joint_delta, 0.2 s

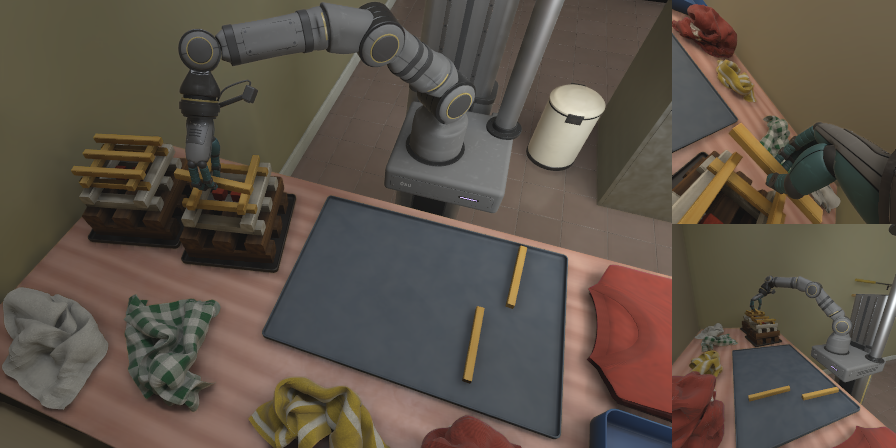R joints 46 38 -7 51 37 72 -63, 490 -349 234, 0 0 -100, 99 13 0, 11, tips 13 26 104, 18 50 106, 3 50 105. Torso joints 536. Base. Camera 904 56 790, -56 -23 -80, -34 94 -3

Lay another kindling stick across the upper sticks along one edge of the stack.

R530549515467513519437489t502516495i499489496m501496498 B500500500
